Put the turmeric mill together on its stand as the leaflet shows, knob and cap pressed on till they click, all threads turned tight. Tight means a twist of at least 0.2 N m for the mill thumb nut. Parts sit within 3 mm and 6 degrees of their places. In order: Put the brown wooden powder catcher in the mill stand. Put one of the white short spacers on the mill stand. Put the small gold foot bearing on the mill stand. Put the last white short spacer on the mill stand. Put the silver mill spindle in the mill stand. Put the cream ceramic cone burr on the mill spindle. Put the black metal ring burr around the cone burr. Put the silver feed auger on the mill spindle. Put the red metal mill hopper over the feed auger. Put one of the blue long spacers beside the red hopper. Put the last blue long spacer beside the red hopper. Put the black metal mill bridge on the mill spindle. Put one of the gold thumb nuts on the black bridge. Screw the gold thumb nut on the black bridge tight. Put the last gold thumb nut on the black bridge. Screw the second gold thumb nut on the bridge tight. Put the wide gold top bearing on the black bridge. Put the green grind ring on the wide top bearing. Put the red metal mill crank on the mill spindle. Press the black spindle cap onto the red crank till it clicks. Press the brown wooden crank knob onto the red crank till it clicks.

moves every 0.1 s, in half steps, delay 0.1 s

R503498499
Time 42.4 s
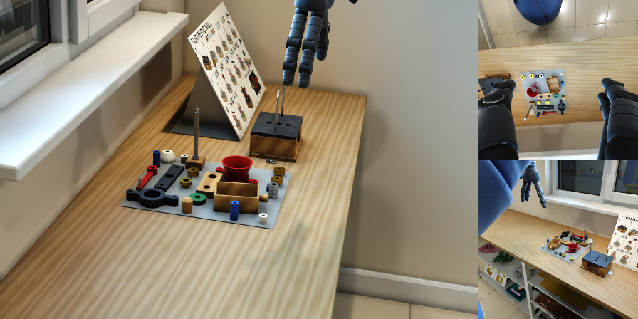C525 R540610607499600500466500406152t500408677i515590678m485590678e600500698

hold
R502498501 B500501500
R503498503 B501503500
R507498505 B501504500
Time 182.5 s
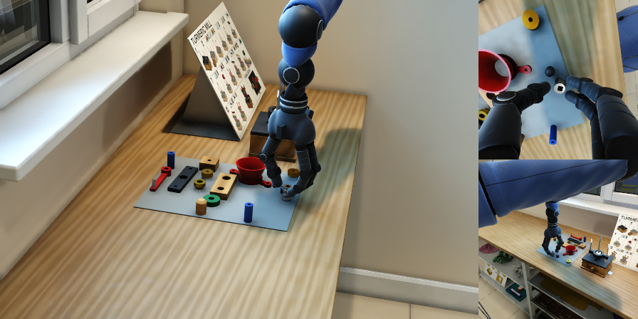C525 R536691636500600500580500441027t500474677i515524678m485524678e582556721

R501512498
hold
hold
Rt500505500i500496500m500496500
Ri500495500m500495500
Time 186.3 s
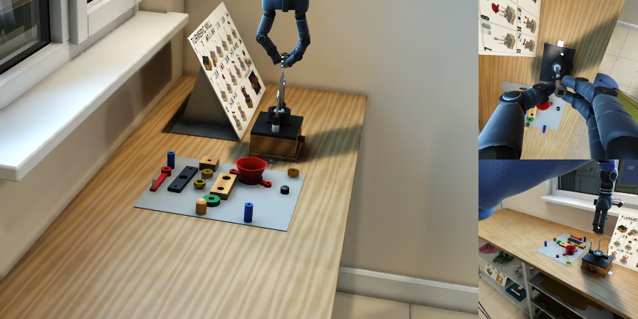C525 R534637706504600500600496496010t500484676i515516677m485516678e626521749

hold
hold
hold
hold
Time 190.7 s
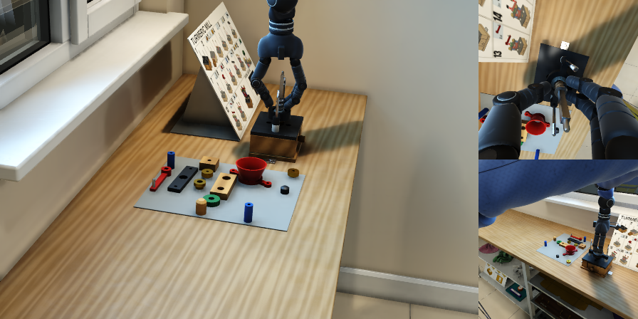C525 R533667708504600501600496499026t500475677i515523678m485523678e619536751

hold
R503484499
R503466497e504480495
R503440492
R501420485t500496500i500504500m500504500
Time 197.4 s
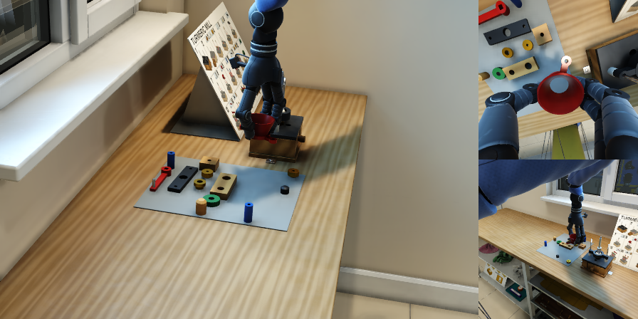C525 R520664668499600500563501577044t500467676i515534678m485533678e597529729

R518406546503534499500
R519412549501534498500e548462525
R520420553501534498500e548466525
R518438553501534496500e540480524
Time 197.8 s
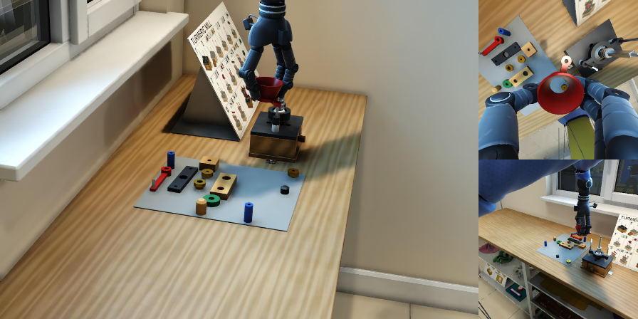C525 R524645679499600500581500559044t500467676i515534678m485533678e609520736

R517458548501534498500e535492523
R518474546501534498500
R518484546503534499500
R519492549503536499500
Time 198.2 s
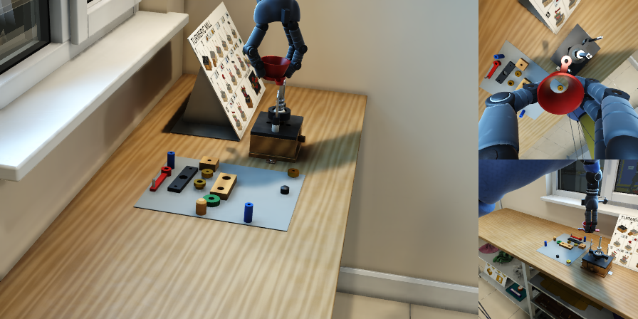C525 R528639690500600500593499536044t500467676i515534678m485533678e617518741

R520500551501536498500
R520504551501536498500
R519506549503534499500
R517512542503532499500e520518522
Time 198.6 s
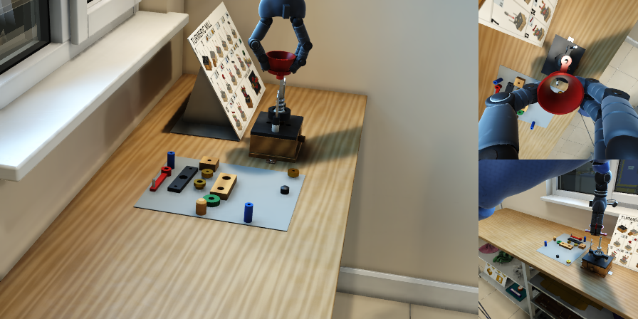C525 R532640702501600500599499510044t500467676i515534678m485533678e624522748

R514520534501526498500e513518517
R508524520501516498500
R504524508
R503514499502500501500
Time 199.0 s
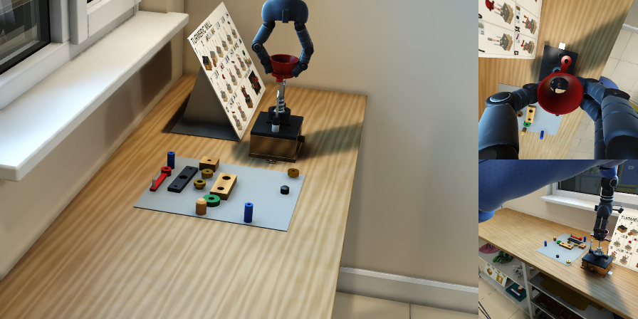C525 R534646707503600500600497497044t500467676i515534678m485533678e625525750

hold
hold
hold
hold
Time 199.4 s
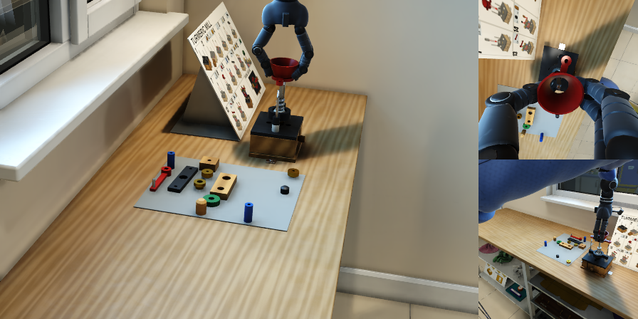C525 R534647707502600501600498497044t500467676i515534678m485533678e626526750

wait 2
R499506497498498499500
R499514497
R499516497499498497500
R501514496
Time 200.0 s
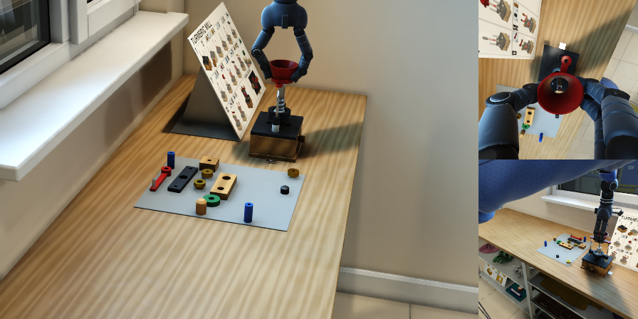C525 R533649707503600500600497498044t500467676i515534678m485533678e624527750

R501512496
R503510499
hold
hold
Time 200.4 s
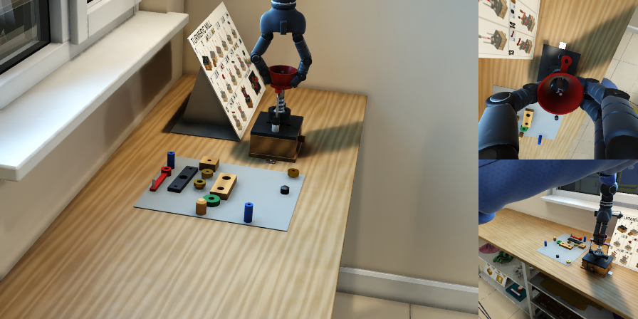C525 R534652707504600499600496499044t500467676i515534678m485533678e623529751

hold
R501504496
R501512496
R501518498
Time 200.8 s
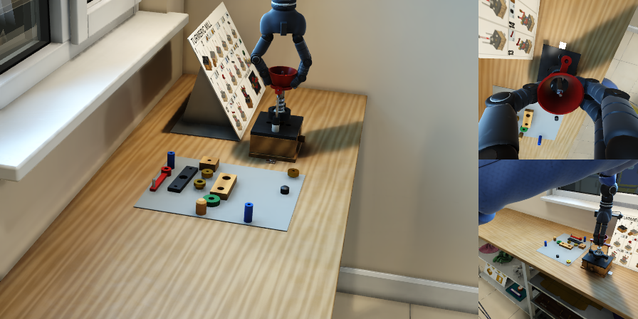C525 R534653707504600499600496499044t500467676i515534678m485533678e623530751

R501516498
hold
R501502498
hold
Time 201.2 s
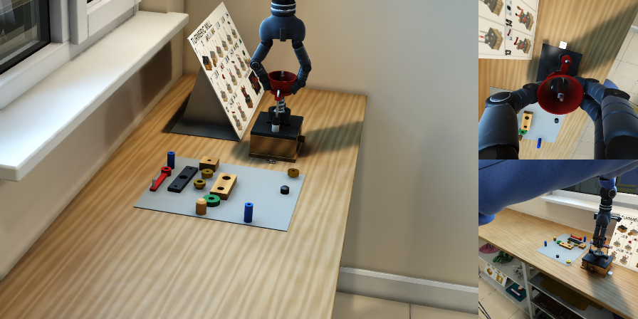C525 R533656707504600500600496499044t500467676i515533677m485533678e622531751

hold
R502500501
R503500503
R501500503
R499500502
R498500499
Rt500512497m500488496
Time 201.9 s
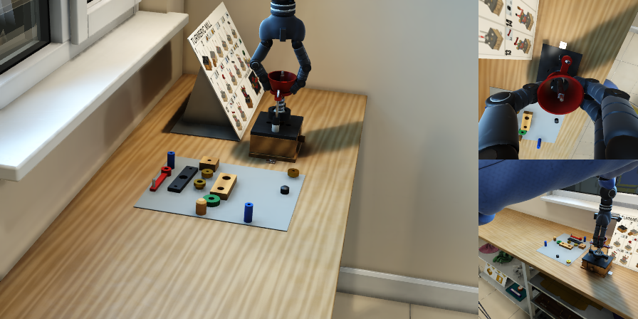C525 R533656707504600500600496499044t500467676i515534677m485533678e622531751

R499502497
hold
R501502496
hold
R503500497
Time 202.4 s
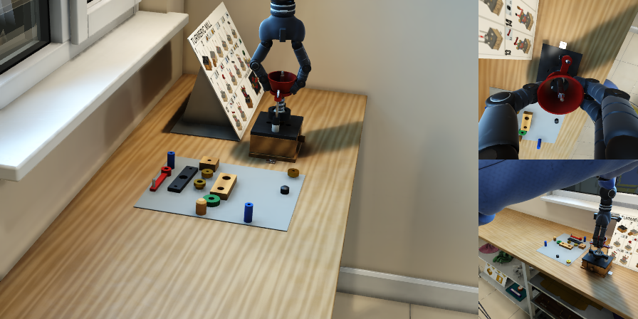C525 R533656707504600500600496499044t500467676i515534677m485533678e622531750

R505500498
R505500498497500501500
R504496499
R504496501
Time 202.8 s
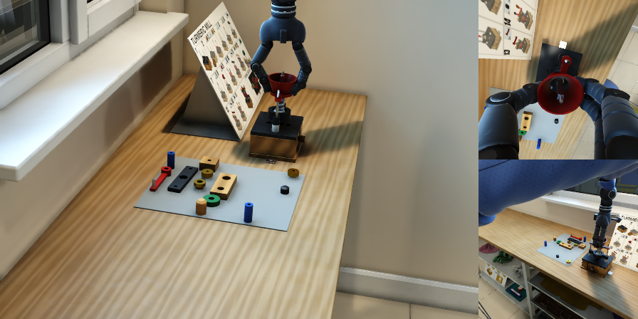C525 R534657707503600499600497499044t500467676i515533677m485533678e623532751

R502496501e497498497
R500496500
hold
R501496498
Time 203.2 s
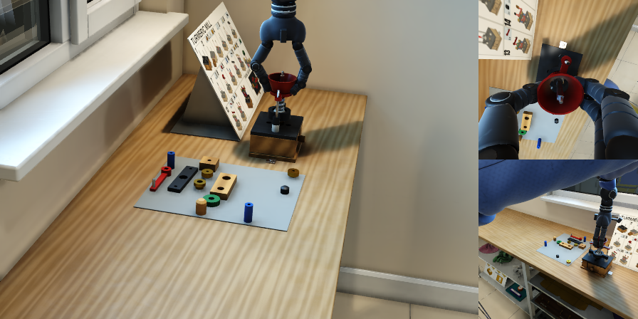C525 R534657707503600499600497499044t500467676i515533677m485533677e623531751

R499494496
hold
hold
hold
R501510498
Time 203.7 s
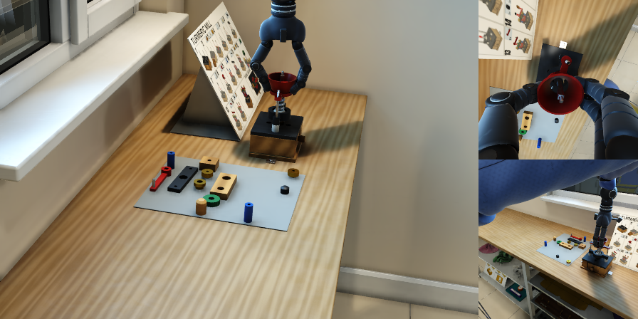C525 R533656707503600499600497499044t500467676i515533677m485533677e623531751

R501524498
R501538498
R501544498
R503538499
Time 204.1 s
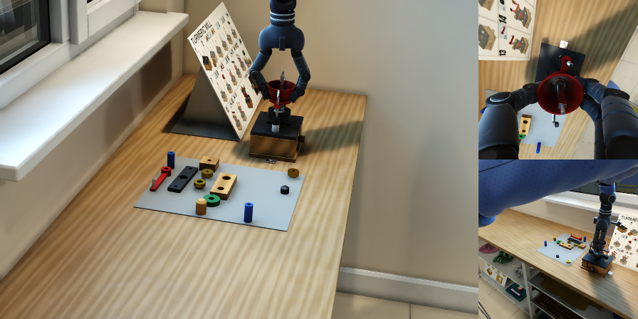C525 R533664707504600499600496499044t500467676i515533677m485533677e621535751

R503522499
R501506496
hold
R501498498
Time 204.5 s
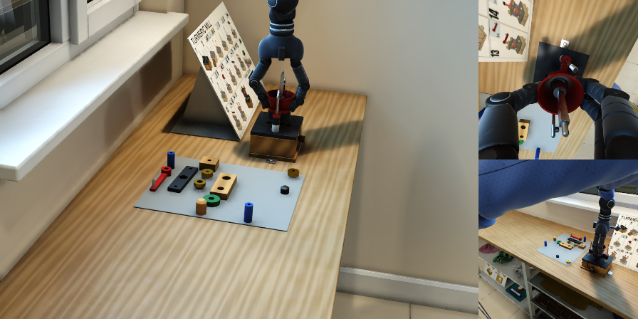C525 R533668707503600499600497499044t500467676i515533677m485533677e620538752

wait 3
Rt500506499i500494499m500494499
Rt500499500i500499500m500499500
Rt500498500i500501500m500501500
Rt500497500i500503500m500503500
Rt500497500i500504500m500504500
Rt500492500i500508500m500508500
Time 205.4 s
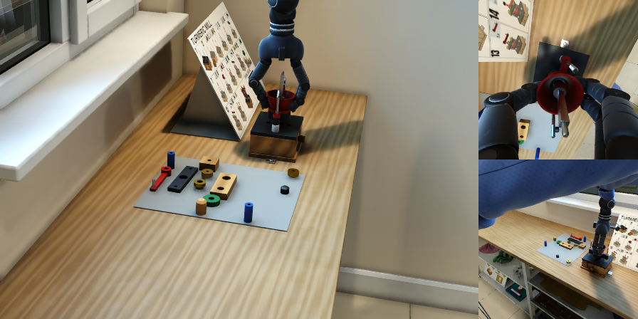C525 R533668707503600499600497499049t500464676i515536678m485535678e620538752

Rt500485500i500515500m500515500
Ri500512500m500512500
hold
Rm500503500
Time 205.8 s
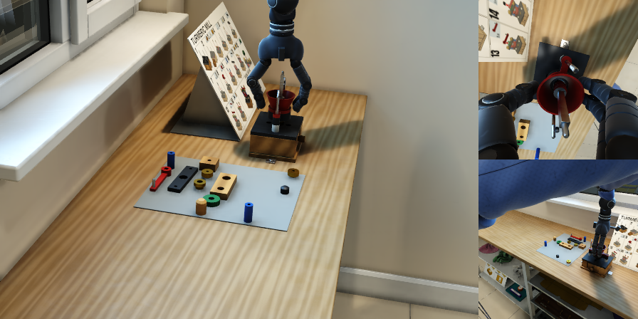C525 R533668707503600499600497499075t500450676i515548678m485548678e620538752

hold
hold
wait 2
R501484496
R501468496
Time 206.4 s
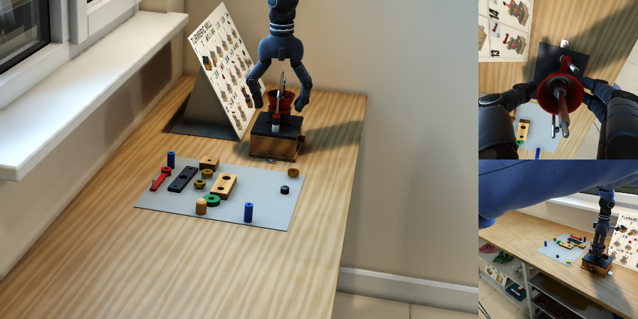C525 R533667707503600499600497499078t500449676i515550678m485550678e620537752

R503442492e508470494
R502424482t500505500i500496500m500496500e508458490
R502416456t500512500i500488500m500488500
R505428432500498500500t500512500m500488500
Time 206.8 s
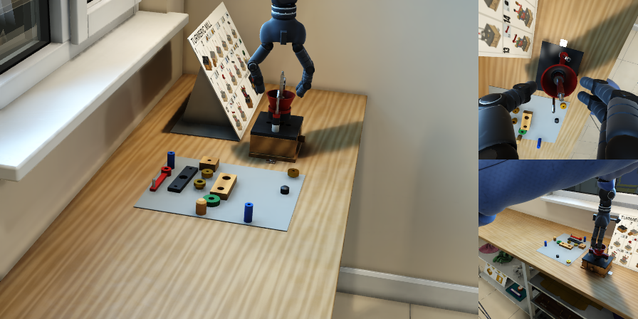C525 R534653703503600499600497499070t500453676i515546678m485546678e622529750

R507454412t500512500i500488500m500488500
R507478399500498500500t500511500i500488500m500488500e462486468
R508494393500496500500t500511500i500488500m500488500
R506496390t500511500i500488500m500488500
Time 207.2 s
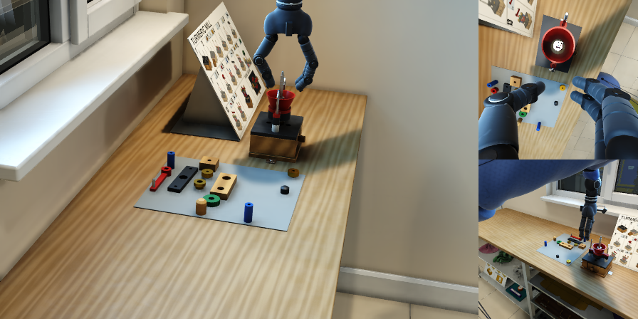C525 R535647683502600500600498501041t500468676i515531678m485531678e616524743

R506502392500498500500t500501500i500499500m500499500
R501506392t500504499i500497499m500497499e445502456
R494510394499498502500t500502500i500497500m500497500e441504450
R490514395499496502500e438510447
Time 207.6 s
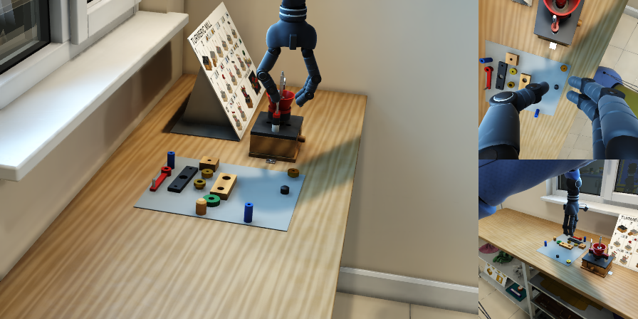C525 R535649660502600500600498502030t500473676i515526677m485526678e603524733

R483522397t500503501i500496501m500496501e435518444
R476528399499498502500t500501500i500499500m500499500e432524439
R469530405499498502500t500506498i500495498m500495498e434526435
R464536407499496502500t500502500i500498500m500498500e434530433
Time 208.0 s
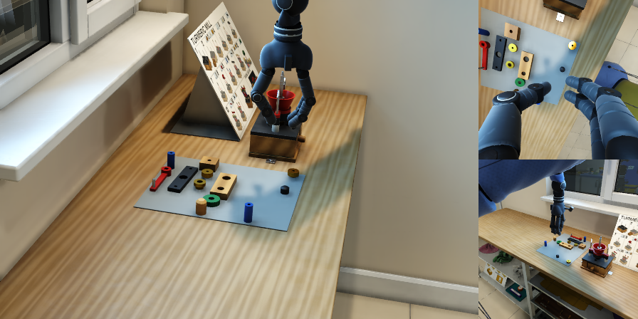C525 R530655638501600500600499504023t500476676i515522678m485522678e589527719

R459538410t500504499i500497499m500496499e437536432
R459542412499498502500t500506498i500495499m500494499e439540430
R456542413499498502500t500498501i500501501m500501501e443540427
R457544415499496504500t500497502i500502501e447540427
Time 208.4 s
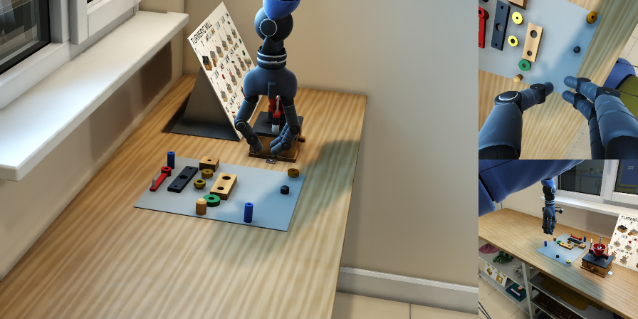C525 R520664620501600500600499506014t500481675i515518677m485517677e575535702

R465552431t500496502m500504501
R477560450
R488550473
R497532490
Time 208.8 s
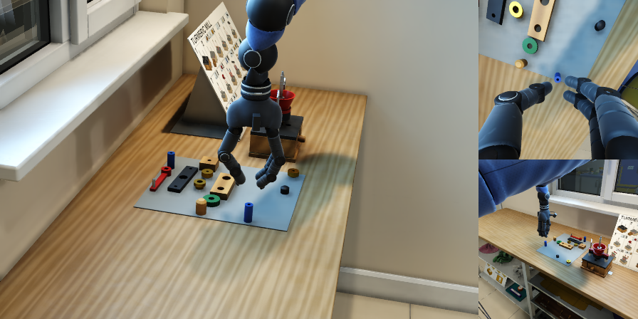C525 R515676608500600500600500507021t500478677i515521678m485521678e567543691

R501514498
hold
R501498498
hold
hold
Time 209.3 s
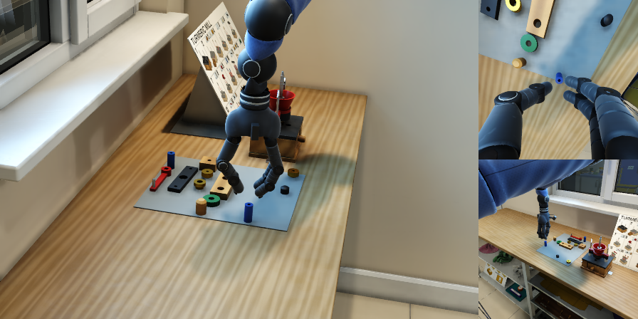C525 R514678608500600500600500507021t500478677i515521678m485521678e567545691

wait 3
R501508498
R500522500502500501500
R500534500
R500536500
